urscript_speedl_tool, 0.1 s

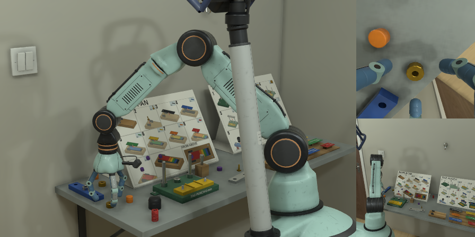R -216 652 1549, -1 100 0, -61 0 -79, 69, tips 0 -42 147, 37 21 147, -37 21 147. Base. Camera 685, 0 25 97, 100 0 0

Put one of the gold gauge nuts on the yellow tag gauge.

speedl(in_tool([-0.007, 0.006, 0.059, 0.00, 0.00, 0.00]), a=5)
rq_move(166)
set_thumb([0.000, 0.060, 0.000])
set_index([-0.050, -0.030, 0.000])
set_middle([0.060, -0.030, 0.000])
set_base([0.000, 0.000, 0.00])
